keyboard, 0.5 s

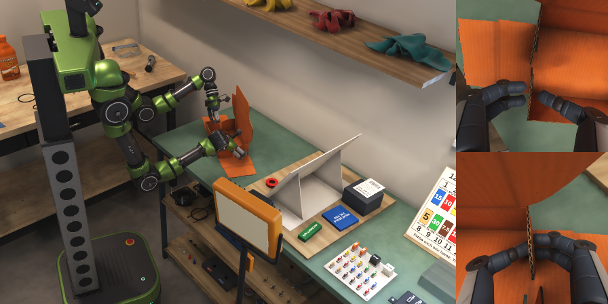R 130 1297 1772, 65 70 28, 39 1 -92, 0, tips 0 -7 128, 12 8 130, -12 8 130. L -7 1254 1963, 8 100 3, 29 0 -96, 16, tips 0 17 127, 12 -16 129, -12 -16 129. Base. Camera 1315, 3 59 81, 100 -5 0

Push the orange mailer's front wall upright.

L> d2 f26 w1 e1 j1 z2 thumb 0 0 1 index 0 0 1 middle 0 0 1
